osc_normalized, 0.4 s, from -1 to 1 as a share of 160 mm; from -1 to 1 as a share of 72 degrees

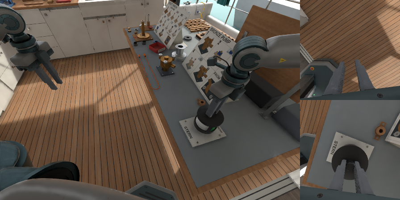R 498 -127 146, 0 0 -100, 74 -67 0, 22. L 407 557 187, 0 -1 -100, 99 17 0, 29. Base. Camera 129 24 579, 62 20 -76, 31 -95 0

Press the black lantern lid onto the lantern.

[-0.003, 0.003, 0.000, 0.000, 0.000, 0.000, 0.06, 0.000, 0.000, 0.000, 0.000, 0.000, 0.000, 0.55, 0.000, 0.000, 0.000]
